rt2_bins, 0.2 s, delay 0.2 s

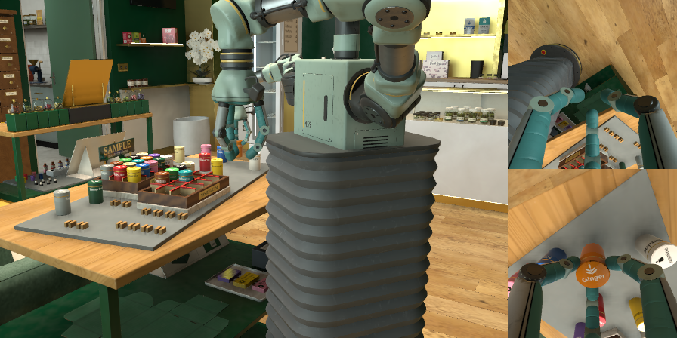R 50 -792 112, 0 0 -100, 25 97 0, 38, tips 0 -26 147, 24 14 146, -23 14 146. L 398 253 291, 0 0 -100, 85 53 0, 26, tips 0 21 147, 18 -10 147, -18 -11 147. Base. Camera 685 1097 470, -34 -91 -23, -94 35 0

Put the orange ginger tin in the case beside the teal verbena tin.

0 151 159 146 127 127 168 214 128 130 127 126 126 126 130 127 126 128 128 128 128 128 128 209 128 128 128 128 128 128 128 128 128 128 128 128
